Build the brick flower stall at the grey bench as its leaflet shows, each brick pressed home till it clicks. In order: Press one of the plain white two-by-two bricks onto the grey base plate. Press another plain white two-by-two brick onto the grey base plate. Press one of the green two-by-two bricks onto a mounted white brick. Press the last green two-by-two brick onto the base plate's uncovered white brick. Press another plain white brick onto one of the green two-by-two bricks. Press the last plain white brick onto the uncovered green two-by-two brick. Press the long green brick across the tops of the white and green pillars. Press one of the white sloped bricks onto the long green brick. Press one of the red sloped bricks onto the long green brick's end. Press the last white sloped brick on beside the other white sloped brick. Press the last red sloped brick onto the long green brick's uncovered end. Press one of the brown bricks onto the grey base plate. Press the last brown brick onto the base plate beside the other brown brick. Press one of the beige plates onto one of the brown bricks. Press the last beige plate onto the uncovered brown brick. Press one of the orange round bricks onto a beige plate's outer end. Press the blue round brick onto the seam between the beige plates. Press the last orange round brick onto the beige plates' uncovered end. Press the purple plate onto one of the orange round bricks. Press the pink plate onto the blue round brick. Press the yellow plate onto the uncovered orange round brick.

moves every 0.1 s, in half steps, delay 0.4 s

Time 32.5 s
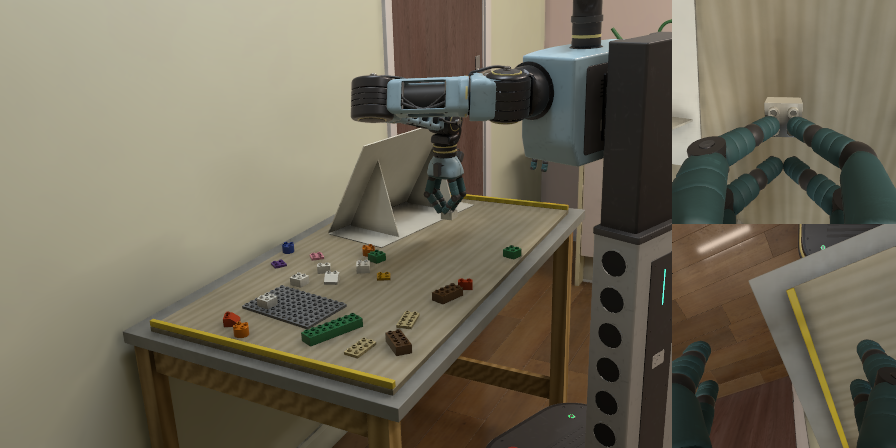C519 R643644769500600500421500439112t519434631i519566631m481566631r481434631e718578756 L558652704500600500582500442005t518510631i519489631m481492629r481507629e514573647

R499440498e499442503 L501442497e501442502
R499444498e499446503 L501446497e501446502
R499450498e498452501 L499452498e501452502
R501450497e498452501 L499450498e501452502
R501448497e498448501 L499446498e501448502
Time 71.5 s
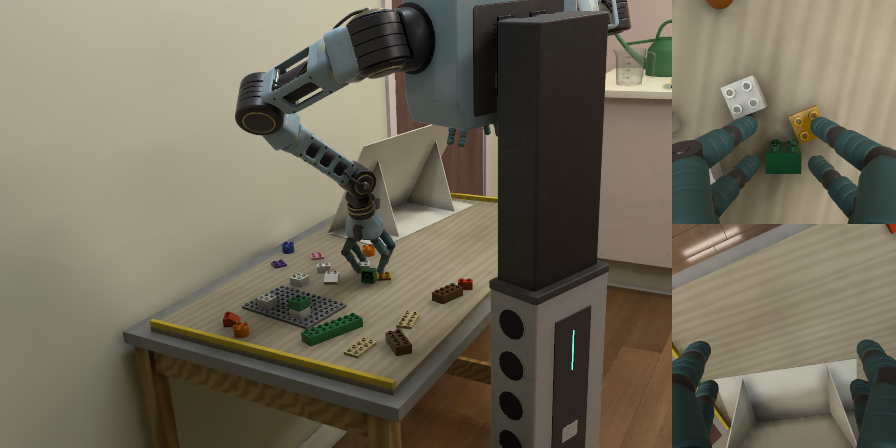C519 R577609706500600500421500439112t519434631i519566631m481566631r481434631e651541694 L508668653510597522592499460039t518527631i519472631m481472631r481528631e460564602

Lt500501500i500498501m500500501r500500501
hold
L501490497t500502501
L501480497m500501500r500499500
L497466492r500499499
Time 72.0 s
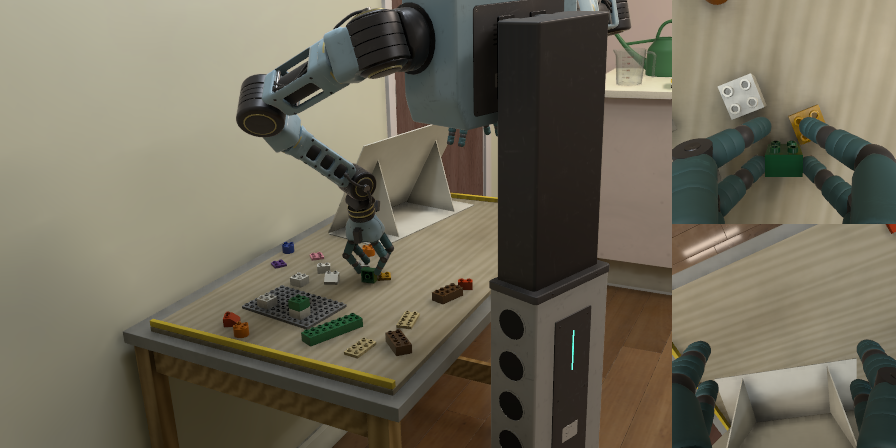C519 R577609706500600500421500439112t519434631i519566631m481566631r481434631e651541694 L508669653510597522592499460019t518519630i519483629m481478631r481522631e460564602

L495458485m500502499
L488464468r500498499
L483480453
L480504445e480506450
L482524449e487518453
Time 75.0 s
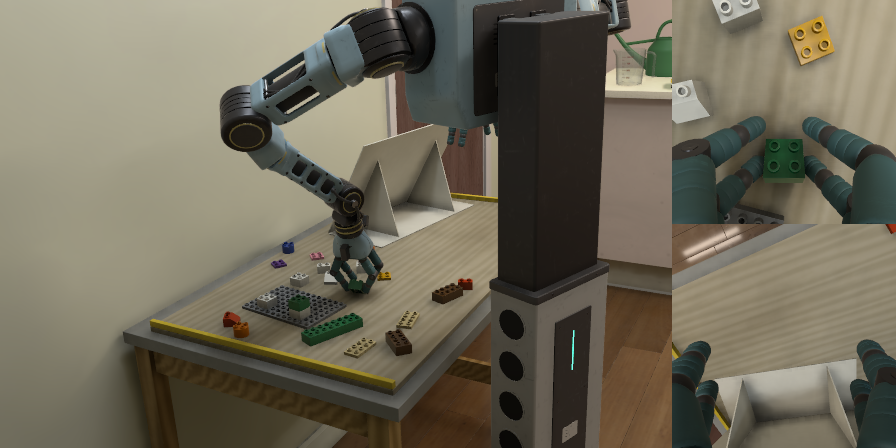C519 R577609706500600500421500439112t519434631i519566631m481566631r481434631e651541694 L501672635510597522592499460028t518522631i519478631m481478631r481522631e454567584

L501498497m500492500r500508499
L501496497r500506500
hold
L499496498
L499496498
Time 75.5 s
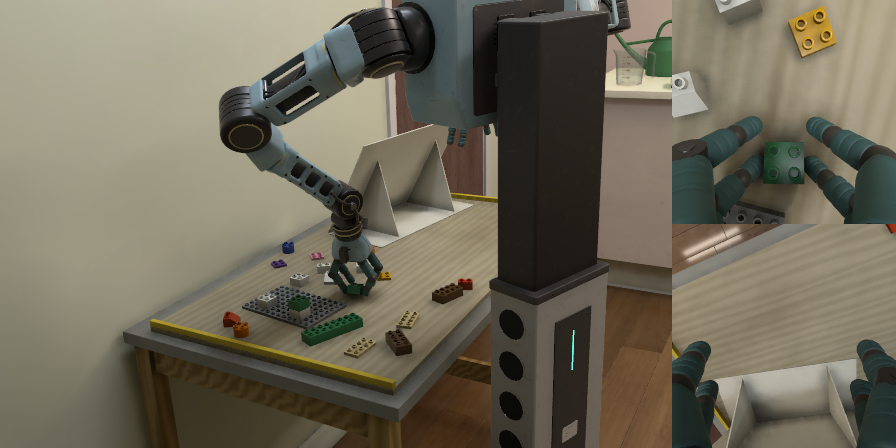C519 R577609706500600500421500439112t519434631i519566631m481566631r481434631e651541694 L500672634510597522592500460037t518527631i519474631m481475631r481525631e454567583

L499492498
L501490497
hold
L499494498
hold
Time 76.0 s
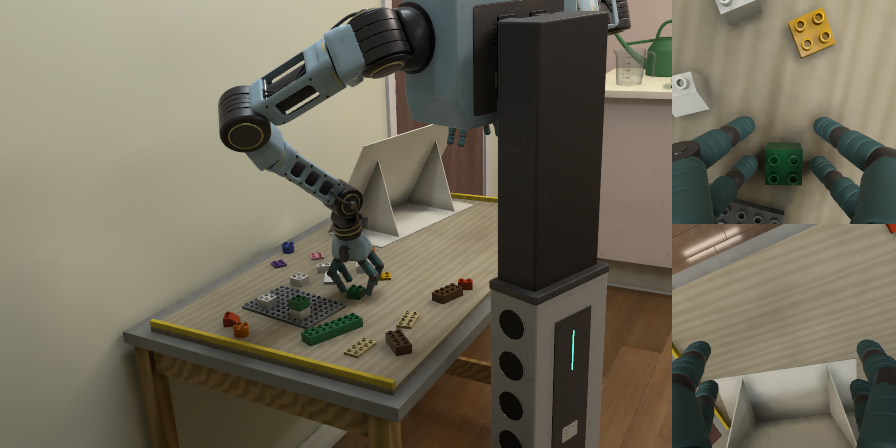C519 R577609706500600500421500439112t519434631i519566631m481566631r481434631e651541694 L500672634510597522592500460045t518531631i519469631m481470631r481531631e454567582

hold
L501500497
hold
L501494497t500488500i500512500m500512500r500489500
L501482497r500488500
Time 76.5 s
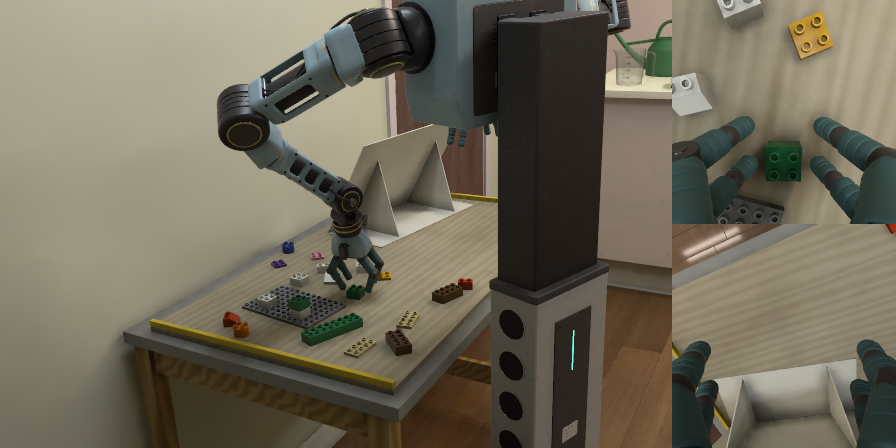C519 R577609706500600500421500439112t519434631i519566631m481566631r481434631e651541694 L500670634510597522592499460045t518531631i519469631m481469631r481531631e453566582

L501476497500494500500t500488500i500512500m500512500r500488500
L501478497498484501500t500497499i500505499m500506499r500495499
L501484497496472501500t500490496i500516494m500516494r500485495
L501488497494464502500t500497499i500505498m500505498r500496499
L502490495494458502500t500492498i500512496m500512496r500488496
L504490494494454502500t500502501i500499501m500499501r500501501
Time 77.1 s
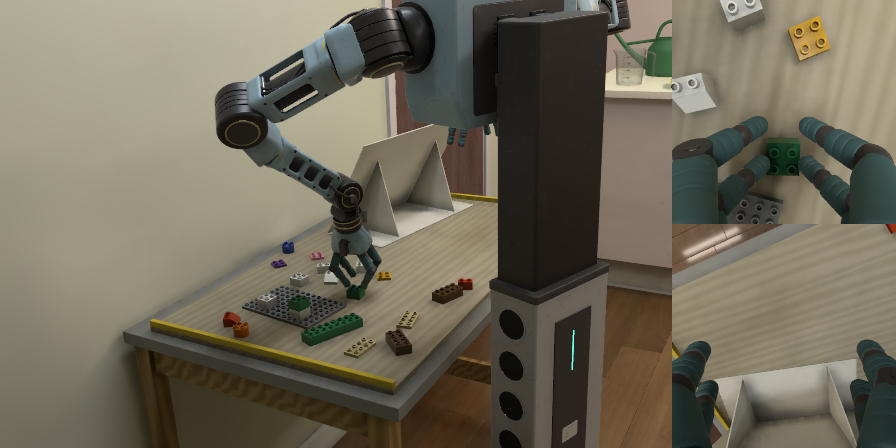C519 R577609706500600500421500439112t519434631i519566631m481566631r481434631e651541694 L500668634510597522592499461021t518518631i519481631m481481631r481519631e453565581

L504490492492454503500t500496499i500507498m500507498r500493498
L505490492492454501500t500504502i500493503m500492503r500507503
L505492490494454500500t500504502i500493503m500492503
L505492490494454500500e505510502
L505494490494454500500
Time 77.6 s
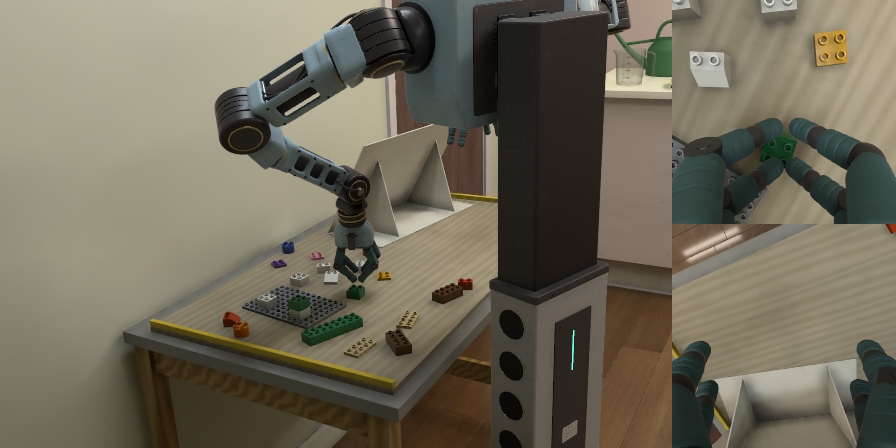C519 R577609706500600500421500439112t519434631i519566631m481566631r481434631e651541694 L500665633503598520599500489005t519512629i519491628m481492628r481510628e453567579

L505494490493454498500
L505494490493454498500
L505494490493456498500
L505496492493456498500
L504496492494454496500
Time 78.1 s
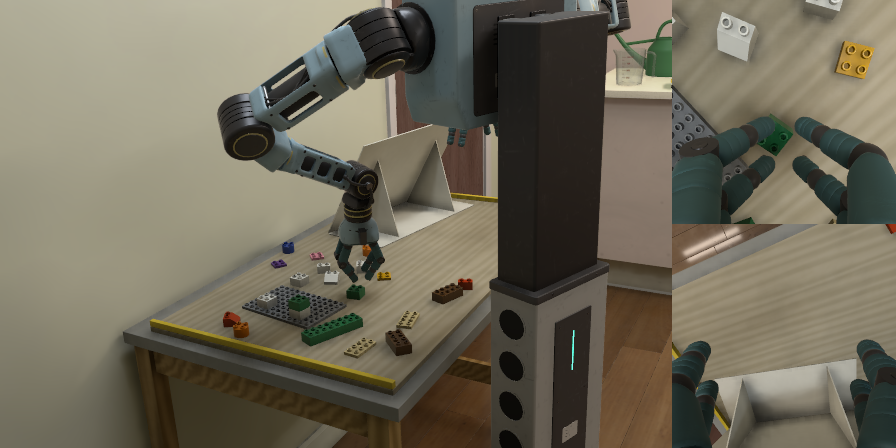C519 R577609706500600500421500439112t519434631i519566631m481566631r481434631e651541694 L501663631497599514597500523015t518516631i519485631m481485631r481515631e455570579

L504496492494454496500
L504496492494454496500
L502498493494454496500
L502498495496454495500
L502498495496454495500
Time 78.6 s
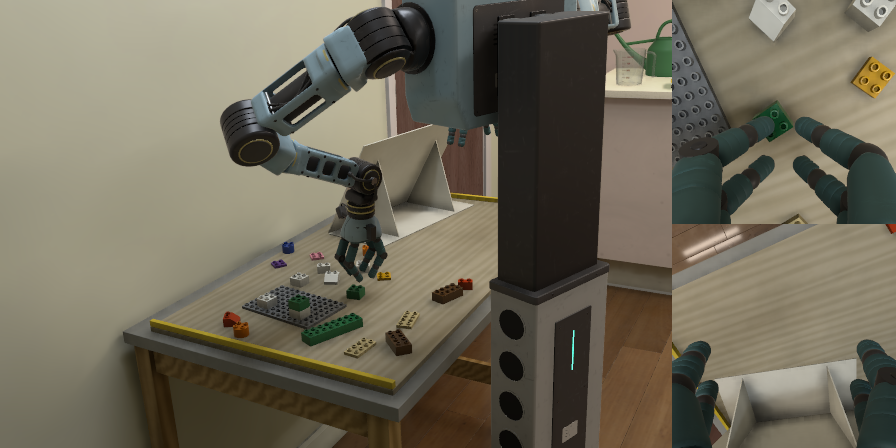C519 R577609706500600500421500439112t519434631i519566631m481566631r481434631e651541694 L502663630495600508584500554015t518516631i519485631m481484631r481516631e456572578

L502498495496456495500
L501498496496458495500
L501500496496462495500
L501500496497470497500
hold
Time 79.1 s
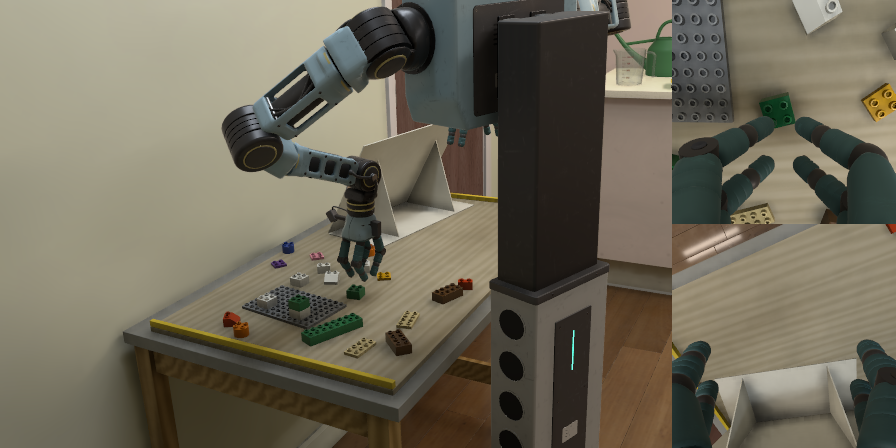C519 R577609706500600500421500439112t519434631i519566631m481566631r481434631e651541694 L503662629497600502561500580015t518516631i519485631m481484631r481516631e457574576

hold
hold
hold
L499508498502500499500
L499516498501498497500
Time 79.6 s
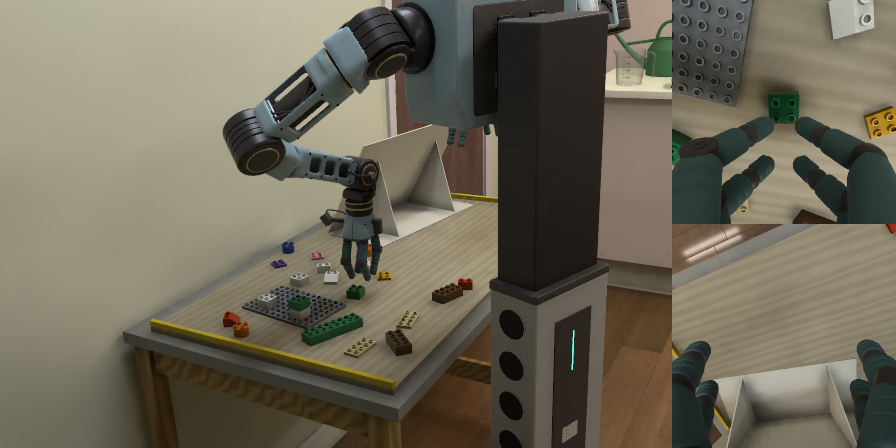C519 R577609706500600500421500439112t519434631i519566631m481566631r481434631e651541694 L503662628499600500541501591015t518516631i519485631m481484631r481516631e458576575

L499524496
L499528496
L499528498
L499524498t500495500i500504500m500504500r500496500
L502516499
L501510497t500495500i500504500m500505500r500496500
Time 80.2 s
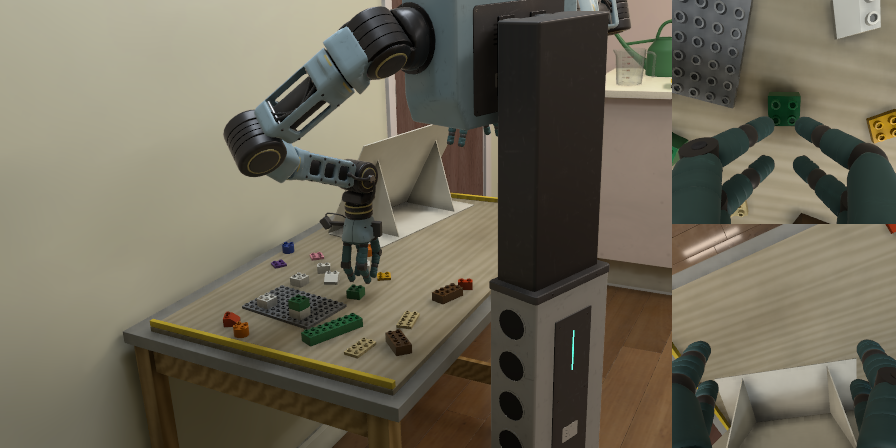C519 R577609706500600500421500439112t519434631i519566631m481566631r481434631e651541694 L503664628500600500540500591015t518516631i519485631m481484631r481516631e459577575

L501506497t500499500i500501500m500501500r500499500
Lt500495498i500507497m500507497r500493497
Lt500491496i500513494m500513494r500487494
L499500498t500488494i500518491m500518491r500483491
L501488497t500488494i500519491r500486493
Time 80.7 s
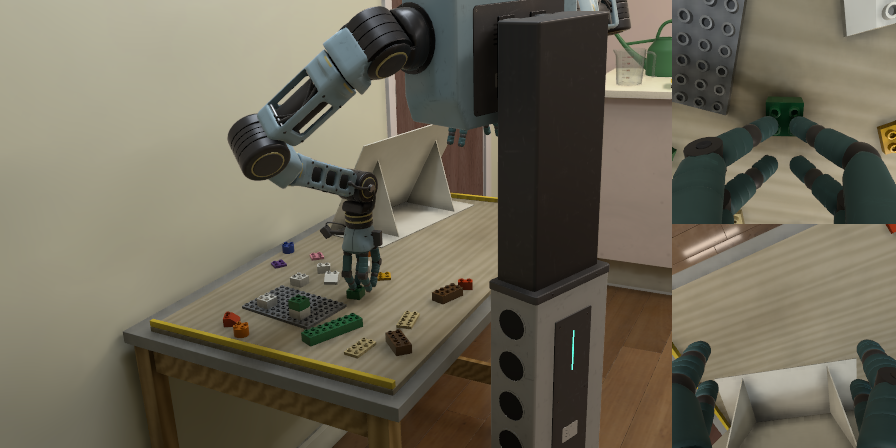C519 R577609706500600500421500439112t519434631i519566631m481566631r481434631e651541694 L503669628500600500540500591007t518511631i519488631m481488631r481512631e460578575

L499476498502498499500
L495464498502488499500t500492497i500513494m500507497r500493497
L488460496500478500500t500495499i500509497m500502500r500498500e485480488
L473458497500466500500m500502499e481476483
L458460496500460500500t500495498i500508497
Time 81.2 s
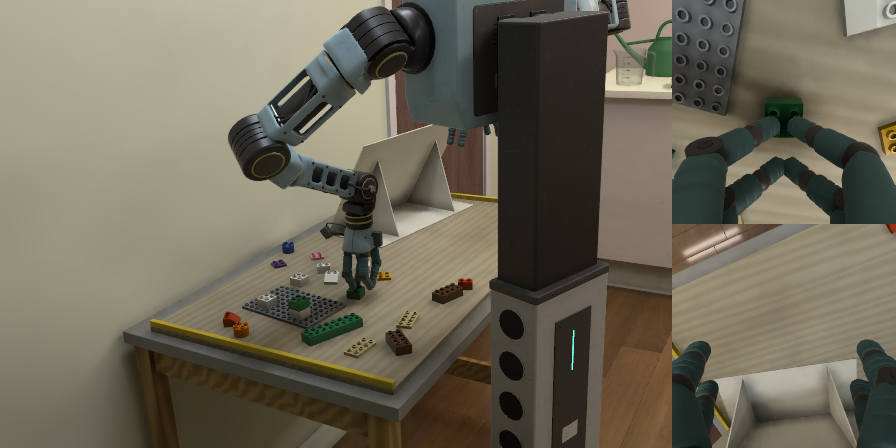C519 R577609706500600500421500439112t519434631i519566631m481566631r481434631e651541694 L503669628500600500540500591005t519510630i519489630m481495628r481506628e460578575

L441466496500456500500t500496498m500502499r500498499
L428472494500454500500
L421480492500454500500i500506497m500501499r500499499
L416486492500454500500
L414490493500454500500
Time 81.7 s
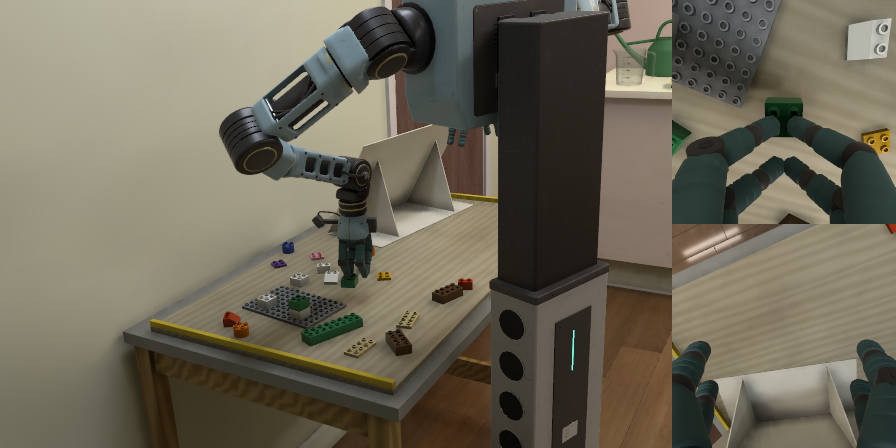C519 R577609706500600500421500439112t519434631i519566631m481566631r481434631e651541694 L499661628500600501524499597005t519510631i519489631m481494629r481507629e457574572

L414492493500454500500i500507497m500502499r500498499
L414492493501454502500i500508497m500503499r500497499
L414492493501454502500
L415494495501454502500t500495498
L419498493500454500500
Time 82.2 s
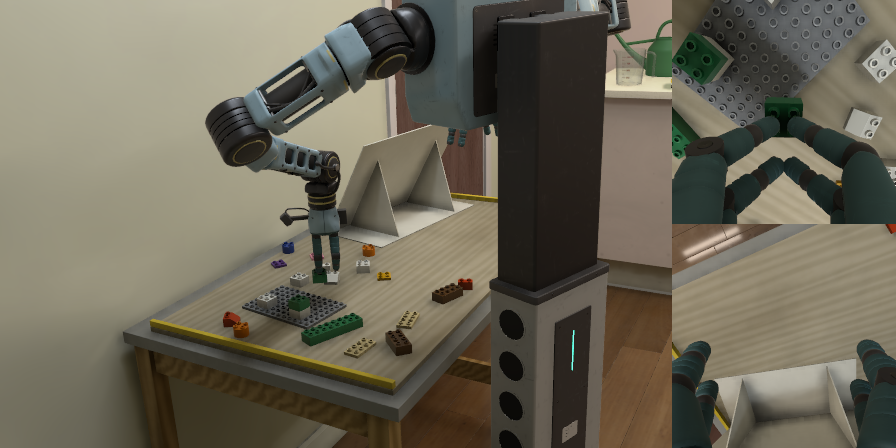C519 R577609706500600500421500439112t519434631i519566631m481566631r481434631e651541694 L482657627501600501490499600005t519510630i519489630m481493629r481507629e453568564

L428502494500454500500
L437506495500454500500
L451512494501454502500
L464518496501454502500
L480518497501458502500
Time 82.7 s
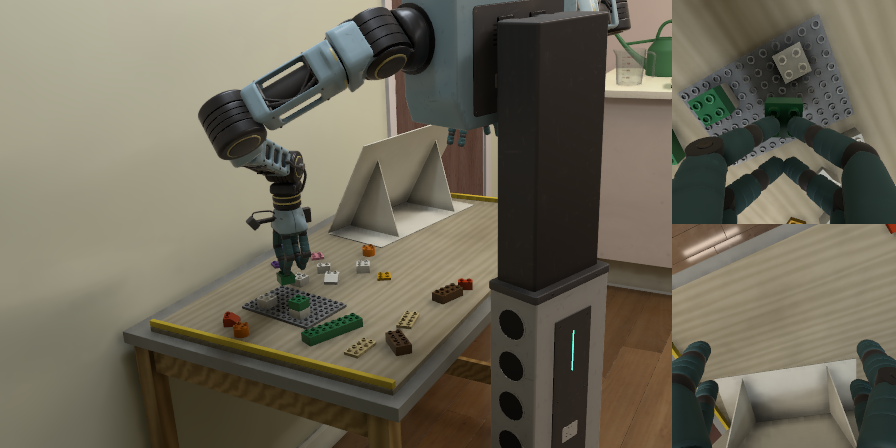C519 R577609706500600500421500439112t519434631i519566631m481566631r481434631e651541694 L464655626500600501457499590005t519510630i519489630m481493629r481507629e452564559

L490516497500464500500
L497510499500476500500
hold
hold
hold
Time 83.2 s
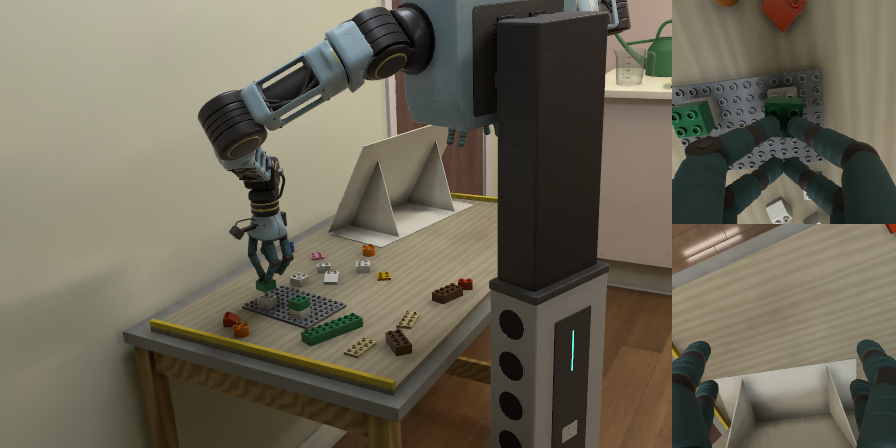C519 R577609706500600500421500439112t519434631i519566631m481566631r481434631e651541694 L453658625500600501429499571005t519510630i519489630m481493629r481507629e452565558

hold
L503510497
L505520496
L502520499
L497510503
L494504502i500509497m500504499r500497499
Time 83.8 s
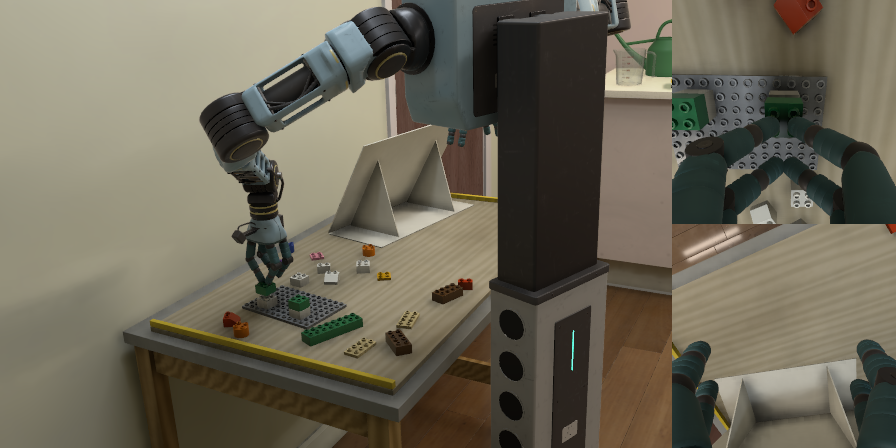C519 R577609706500600500421500439112t519434631i519566631m481566631r481434631e651541694 L453660625500600501422500563005t519510630i519489630m481493629r481507629e453566559

L496502499t500494498i500511496m500506498r500494498
L499502496t500492497i500514495m500508497r500492497
L505500496t500494497i500511495m500506497r500495497
L505506496t500493497i500513495m500507497r500494497
L503514497t500492496i500513494m500508496r500493496
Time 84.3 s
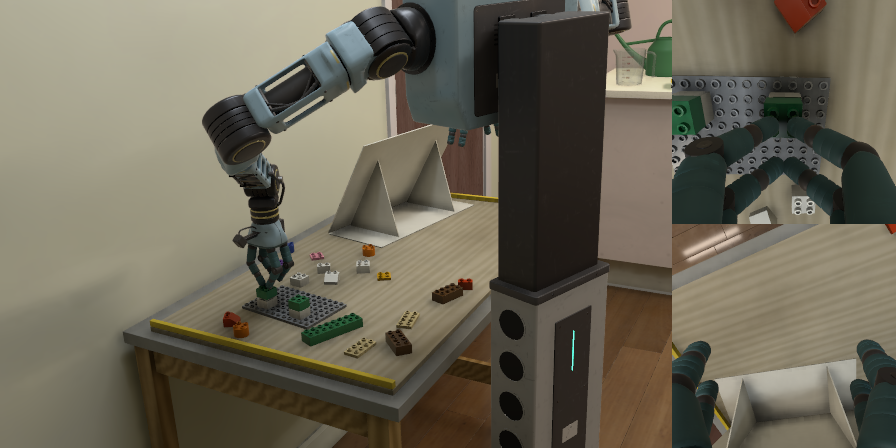C519 R577609706500600500421500439112t519434631i519566631m481566631r481434631e651541694 L453662625500600500422500563005t519510630i519488631m481493629r481507629e453567560

L501520497t500490496i500515493m500509495r500491495
L503522497t500489495i500518492m500512494r500488494
L502520495t500487495i500519491m500513493r500487494
L502524495t500487494i500520490m500514492r500486493
Lt500486494i500521490m500515492r500485492
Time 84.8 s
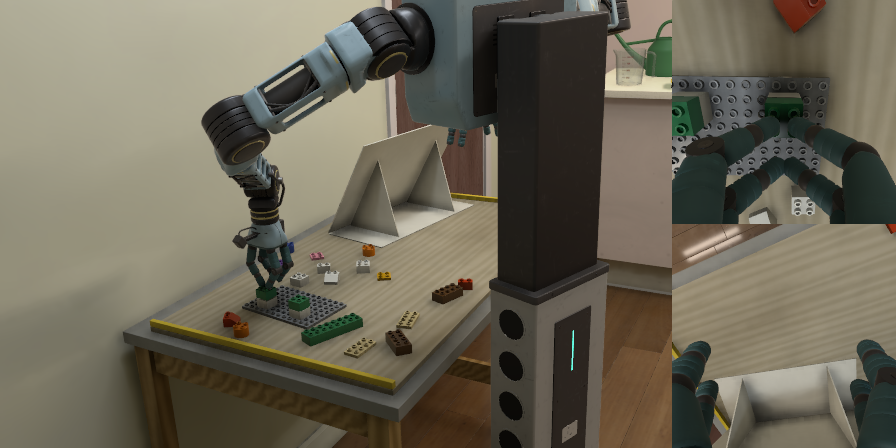C519 R577609706500600500421500439112t519434631i519566631m481566631r481434631e651541694 L453663625500600501422499563005t518510630i519489631m481494629r481506629e453567560

hold
Lt500484493i500522489m500516491r500484491
Li500523488m500517490r500483490
hold
hold
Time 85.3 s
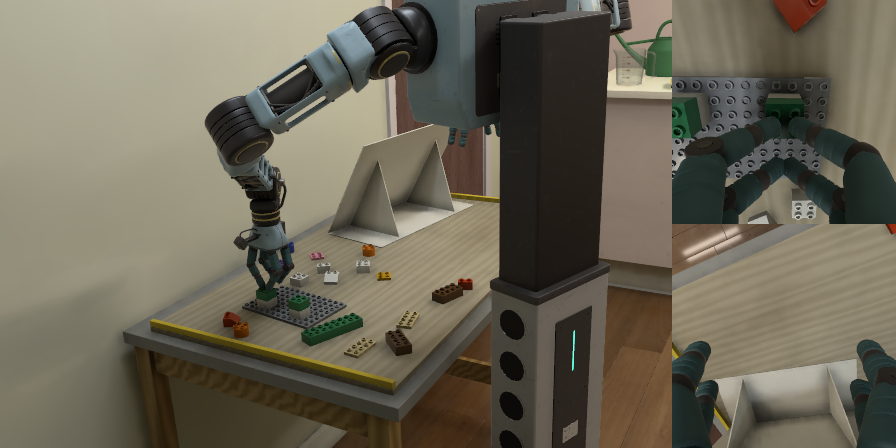C519 R578609706500600500421500439112t519434631i519566631m481566631r481434631e651541694 L453663625498600500422499563005t518511630i519490630m481495628r481506628e454568560

L501514497t500486494i500521490m500515492r500485492
L499508498t500493497i500511495m500505497r500495497
L499504498t500502500i500499500m500494501r500506501e497494503
L499498498t500505501i500494501m500490503r500510503
L499488498t500506502i500494502
L502476499t500506502i500493502
L509468514t500502501
L520464533i500499500m500498500
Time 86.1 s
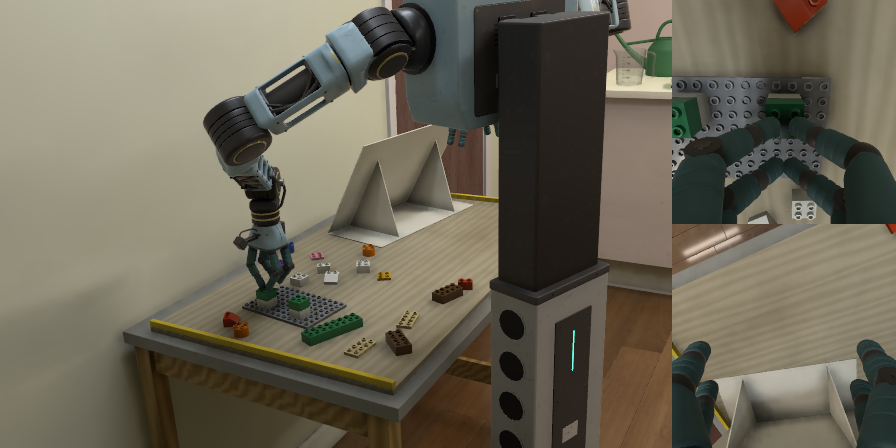C519 R577609706500600500421500439112t519434631i519566631m481566631r481434631e651541694 L453663625499600500422499563006t518511629i519489629m481492629r481508629e453568561

L534472560t500499500i500501500r500501500
L548482585
L556492603498498501500
L561498610
L558508600
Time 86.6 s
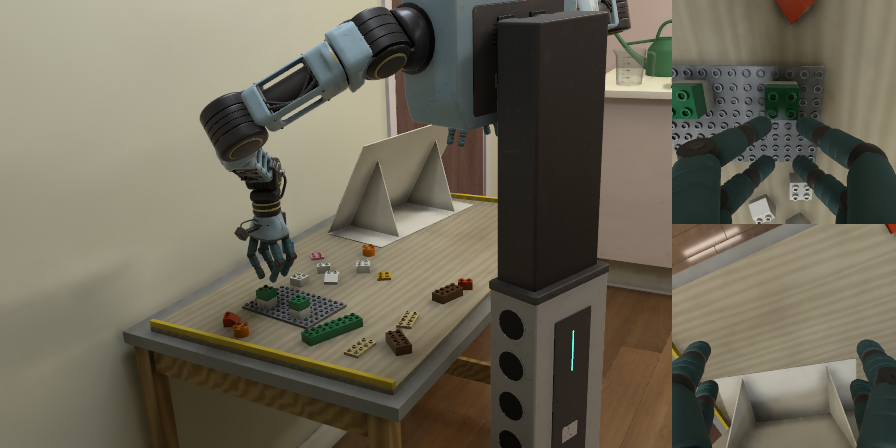C519 R577609706500600500421500439112t519434631i519566631m481566631r481434631e651541694 L455658629500600501422499563018t518517632i519483631m481484631r481515631e452566561

L548516585
L532524554
L519528529
L508522510
hold
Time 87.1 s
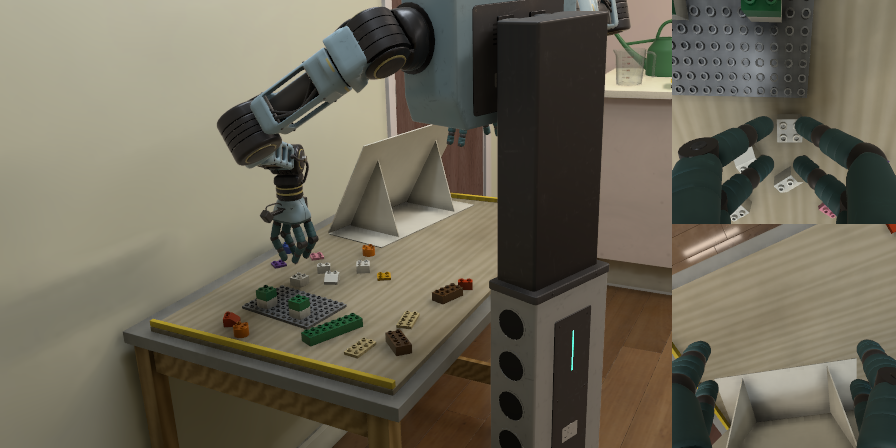C519 R577609707500600500421500439112t519434631i519566631m481566631r481434631e651541694 L466658650500600499422500562016t518516632i519484631m481484631r481516631e456572578

hold
hold
hold
L499508498500498500500
L497516499
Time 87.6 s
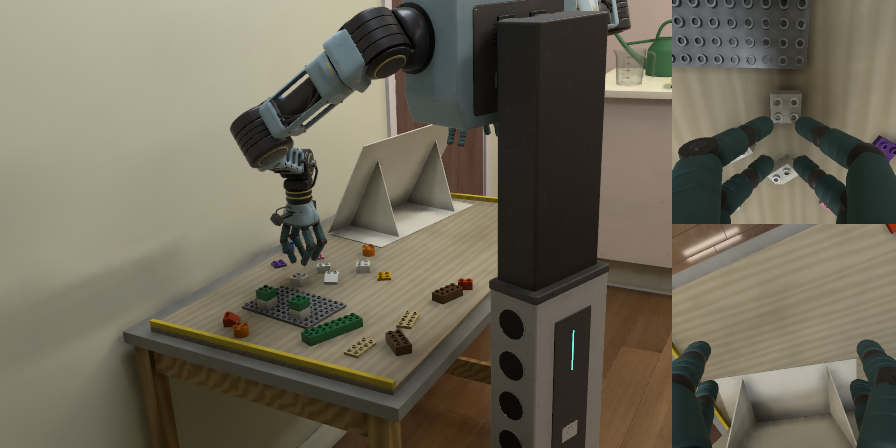C519 R577609706500600500421500439112t519434631i519566631m481566631r481434631e652541694 L470662656500600500422500562016t518516632i519484631m481484631r481516631e461576586

L497524499502498499500
L497528497502498499500
L499526498
L499524498t500494500i500505500m500505500r500495500
L499516498
L499512498i500505500m500505500r500495500
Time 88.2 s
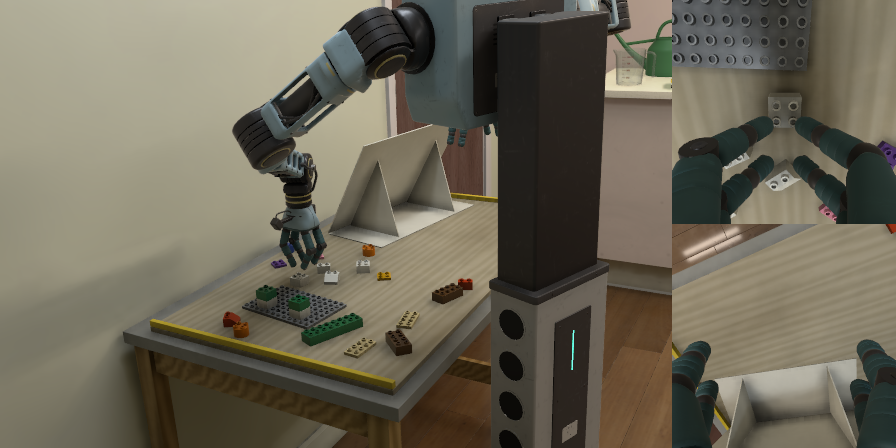C519 R577609706500600500421500439112t519434631i519566631m481566631r481434631e652541694 L469665656500600500421500561016t518516632i519484631m481484631r481516631e461577587

Lt500497499i500504499m500504499r500496499
Lt500493497i500509496m500509496r500491496
Lt500499500i500502500m500501500r500499500
L501500497t500499500i500502500
L501492497t500497499i500504499m500500501r500500501
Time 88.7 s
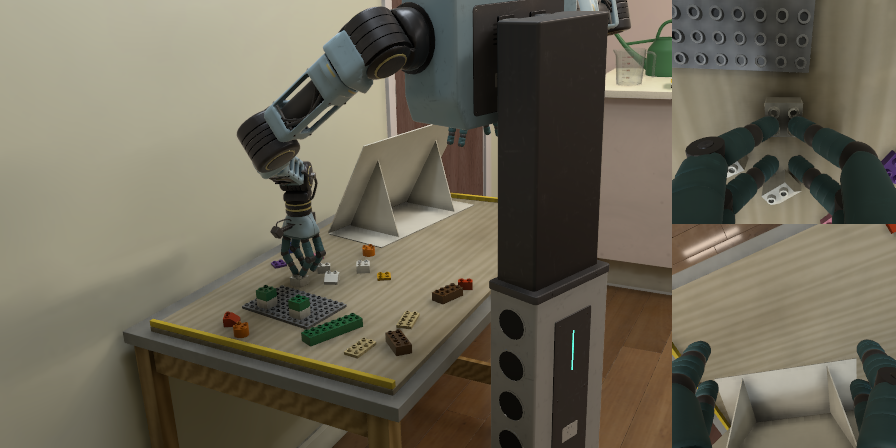C519 R577609706500600500421500439112t519434631i519566631m481566631r481434631e652541694 L469669656500600500421500561006t518511632i519488631m481489631r481511631e463578588

L501482496t500494498i500508497m500505498r500495498
L497462491t500495498i500506497m500505498r500496498
L491448482t500496498i500505498m500502499r500498499
L481440460t500497499i500504498m500499500r500501500
L469440439t500498499i500503498
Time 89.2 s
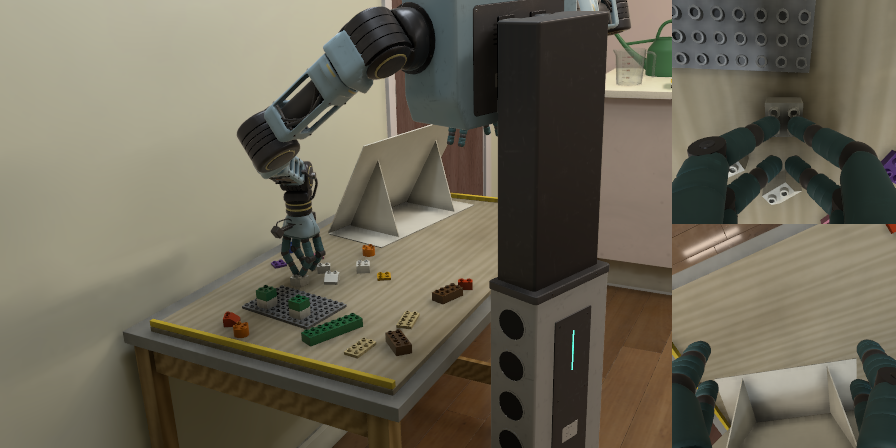C519 R577609706500600500421500439112t519434631i519566631m481566631r481434631e651541694 L469669656500600500421500561005t519510631i519489631m481491631r481508630e463578588

L457446418500502500500i500504498
L451456405t500497499m500501500r500499500
L449466399t500496498i500506498m500503499r500497499
L452476402497502499500t500495498i500507497m500504498r500496498
L459488415
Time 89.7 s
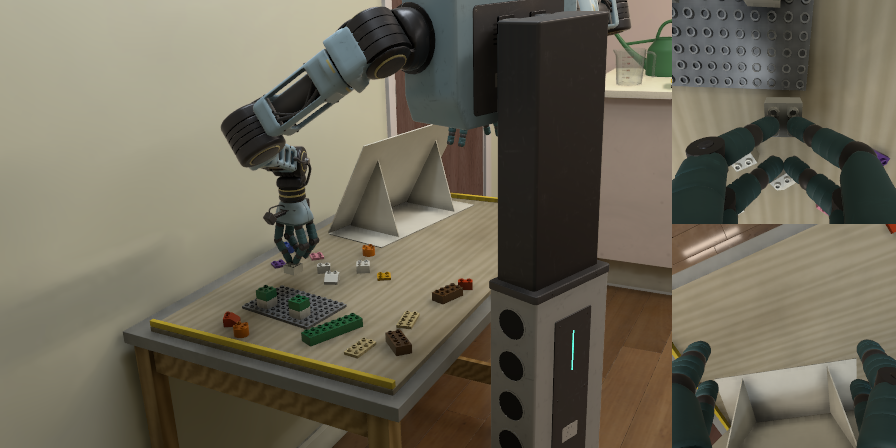C519 R577609706500600500421500439112t519434631i519566631m481566631r481434631e652541694 L465658649500600501421499561005t519510631i519488631m481492630r481508630e457574580

L467500431r500497499
L477512455500502500500t500496498m500502499r500498499
L489520474t500497499i500505498m500501500r500499500
L496516489
hold
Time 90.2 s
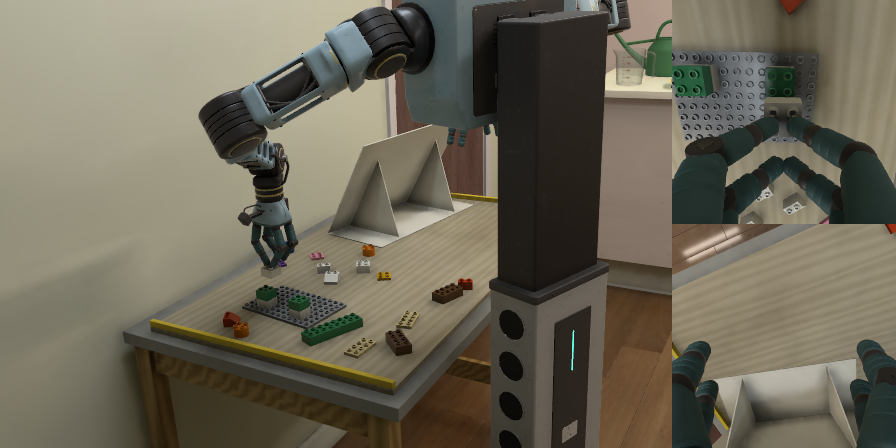C519 R577609706500600500421500439112t519434631i519566631m481566631r481434631e651541694 L455652629500600500422500562005t519510631i519488631m481493629r481506629e452565561

hold
hold
hold
hold
L504510499
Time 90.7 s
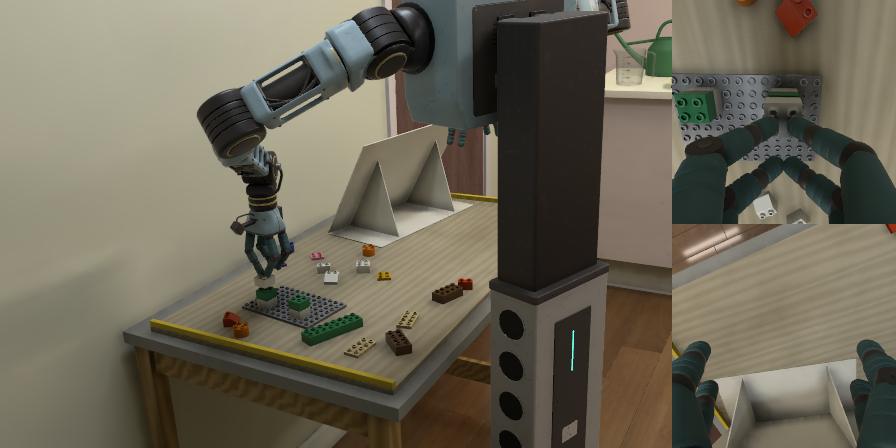C519 R577609706500600500421500439112t519434631i519566631m481566631r481434631e651541694 L453655625500600500422500563005t519510631i519488631m481493630r481507630e452564557

L504518501
L503518501
L497510503
L496504499
hold
L501502496
L505500496t500497499i500507498m500502499r500498499
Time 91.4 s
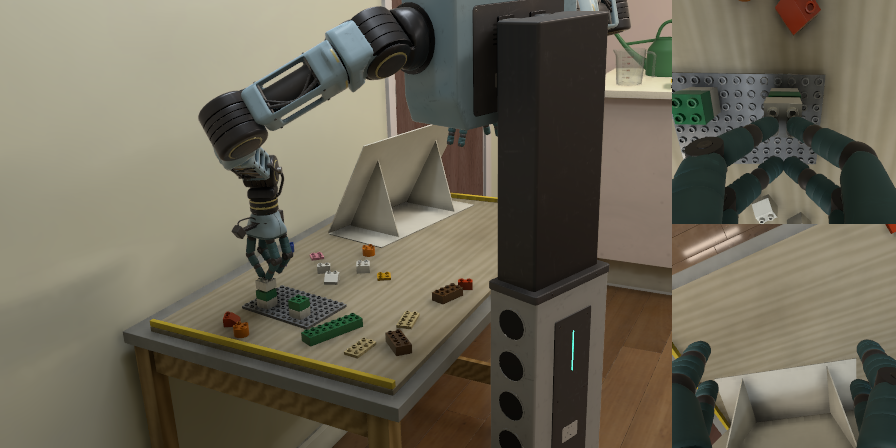C519 R577609706500600500421500439112t519434631i519566631m481566631r481434631e651541694 L453657625500600500422500563005t519509631i519488631m481493630r481507630e452565558

L505506496e498496505
L503514497
L501520497i500507498m500503499r500497499
L503522497t500495498i500508497m500504498
L503522497r500496498
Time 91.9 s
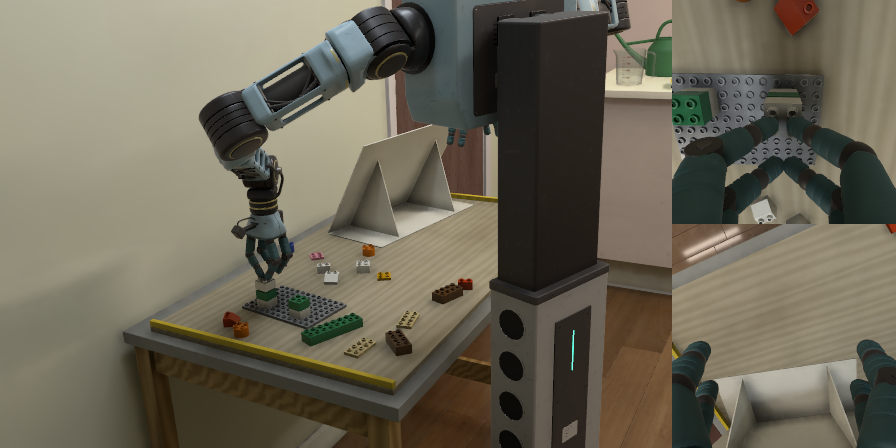C519 R577609706500600500421500439112t519434631i519566631m481566631r481434631e651541694 L453657625500600500422500563005t518510631i519488631m481493630r481507630e453565558

L503524497t500494498i500509497m500504498
Lt500492497i500511496m500507497r500493497
Lt500490497i500514495m500510496r500490496
Lt500489496i500515494m500511495r500489495
Li500516494
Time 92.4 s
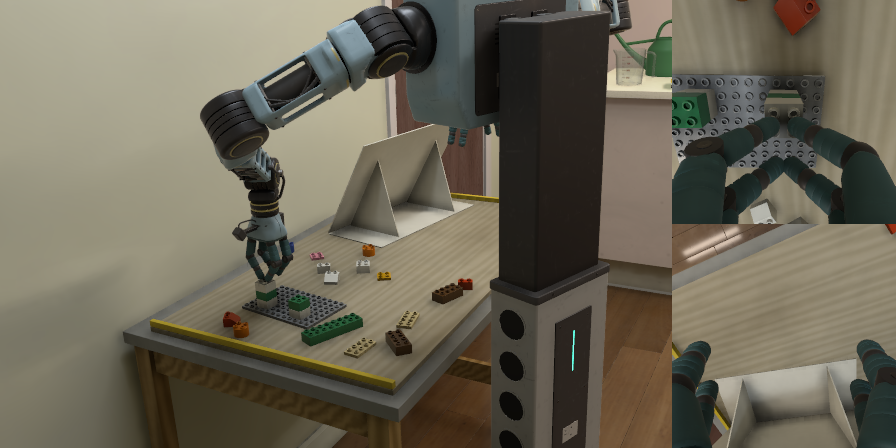C519 R578609706500600500421500439112t519434631i519566631m481566631r481434631e651541694 L453658625499600500422499563005t519510630i519489630m481493629r481506629e452565559

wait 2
L501514497t500491497i500514495m500509496r500492496
L499508498t500497499i500507498m500501499r500499499
L499504498t500503500i500498500m500493501r500507501
L499498498t500506501i500495501m500490502r500510502
L501488497t500507501i500495501
L504478499501502497500t500506501i500494502
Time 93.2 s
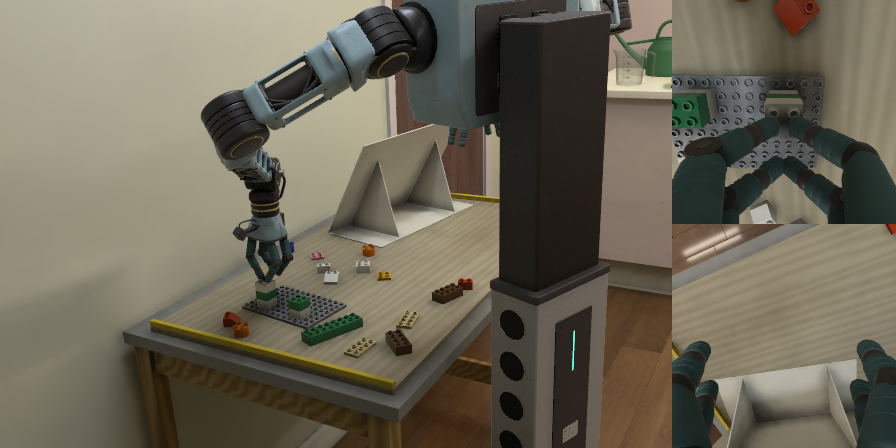C519 R578609706500600500421500439112t519434631i519566631m481566631r481434631e651541694 L453658625498600500422499563005t519510630i519489630m481494629r481506629e452565560

L516468509502510499500t500502500i500496501
L533468520500520500500i500499500r500501500
L557476539500530500500t500499500
L577488555500538500500i500501500
L595498568500540500500
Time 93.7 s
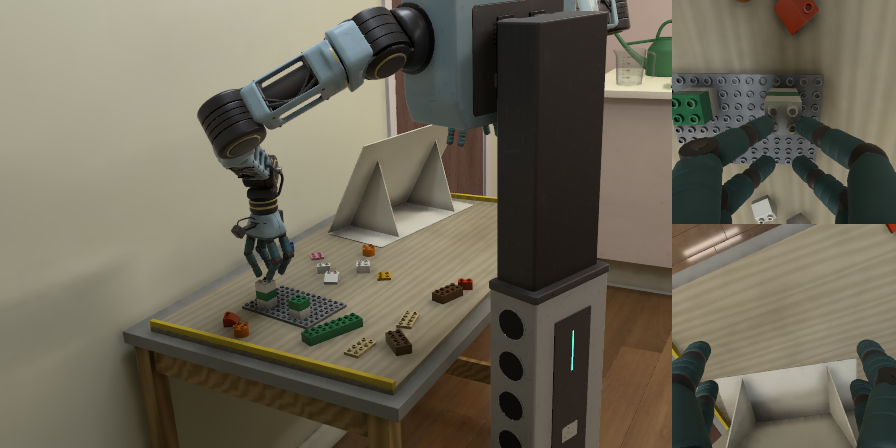C519 R577609706500600500421500439112t519434631i519566631m481566631r481434631e651541694 L453656626500600500423500564017t519517631i519484631m481485631r481515631e452564559

L606504575500542500500
L609506578500542500500
L610508580500542500500
L611508579500542500500
L611508579500542500500e543528601
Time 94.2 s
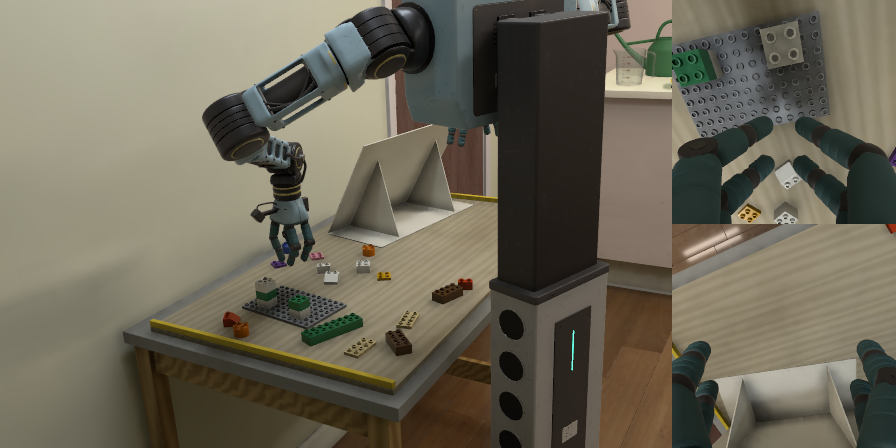C519 R577609706500600500421500439112t519434631i519566631m481566631r481434631e651541694 L467653636500600500440500580016t519516631i519484631m481484631r481516631e453567565

L611510577502542499500e549522601
L606512575502542499500
L594520566502542499500
L577524553502542499500
L551528535502538499500
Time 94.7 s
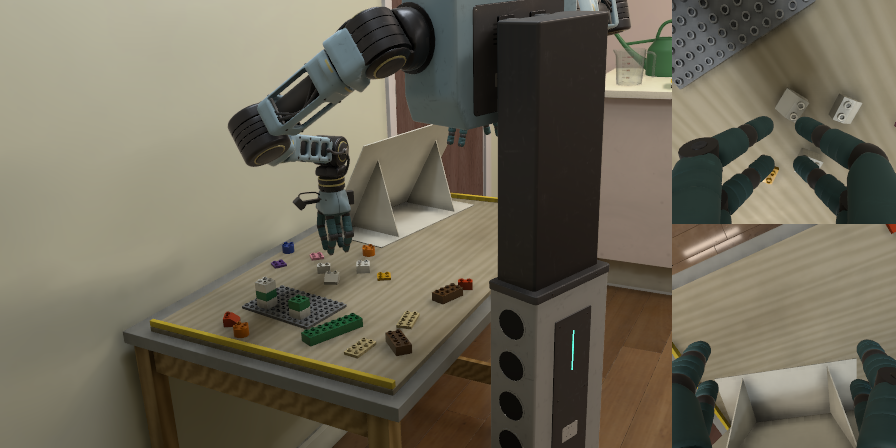C519 R577609706500600500421500439112t519434631i519566631m481566631r481434631e651541694 L491655653500600499468501595016t519516631i519484631m481484631r481516631e460575585

L528528518502532499500
L510520505502520499500
L504510501
hold
hold
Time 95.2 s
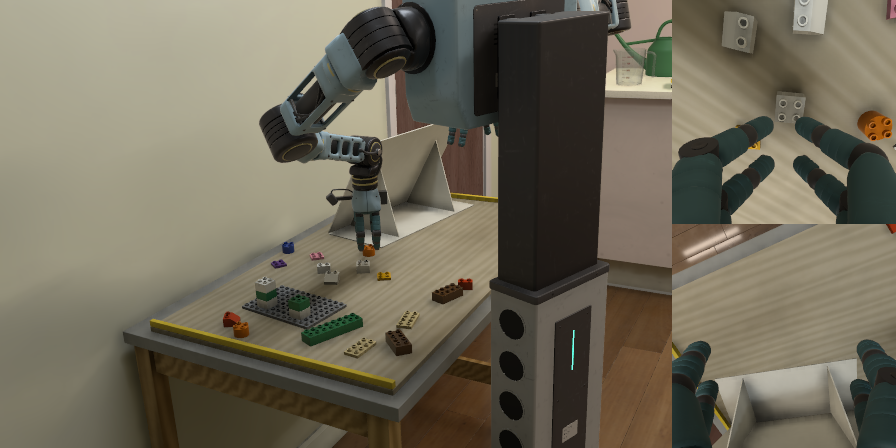C519 R577609707500600500421500439112t519434631i519566631m481566631r481434631e651541694 L508660665500600499498501600016t519516631i519484631m481484631r481516631e471578603

hold
L497508497
L495518498
L495526498
L497528499
L499526498501500502500
